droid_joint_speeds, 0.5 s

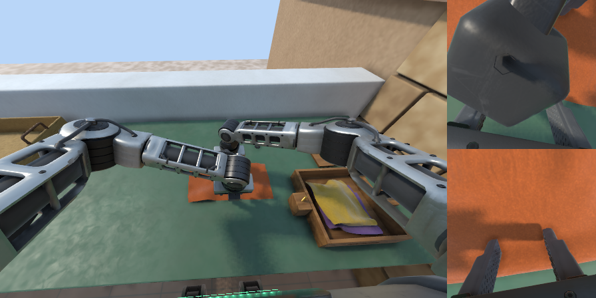R joints 69 14 -96 71 75 -74 -120, 470 -48 24, -3 0 -100, 1 100 0, 50. L joints 73 5 -106 100 56 -79 102, 354 -46 60, 24 0 -97, -1 -100 0, 58. Torso joints 476. Base. Head -4 48. Camera 119 -5 547, 67 -4 -74, -6 -100 0

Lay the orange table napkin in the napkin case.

[0.03, -0.15, 0.07, -0.40, 0.08, -0.02, -0.27, 0.55, -0.07, -0.02, 0.06, -0.38, 0.22, 0.14, -0.38, 0.47, 0.000, 0.000, 0.000, 0.000, 0.00, 0.00]
